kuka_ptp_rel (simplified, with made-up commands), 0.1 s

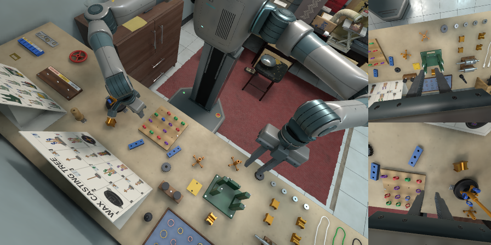R joints 80 19 -85 81 -89 97 63, 628 -65 948, -22 -1 -98, 0 -100 1, 35. L joints 98 71 -84 108 -93 89 -142, 604 454 1120, 26 0 -97, 0 100 0, 35. Torso joints 759. Base. Camera 906 287 1696, -44 -18 -88, -58 81 12

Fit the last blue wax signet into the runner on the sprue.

R: PTP_REL {A1 -0.11, A2 -1.28, A3 -0.51, A4 1.78, A5 0.35, A6 -0.93, A7 2.95}
L: PTP_REL {A1 0.04, A2 -0.03, A3 0.02, A4 -0.01, A5 0.02, A6 0.05, A7 0.02}
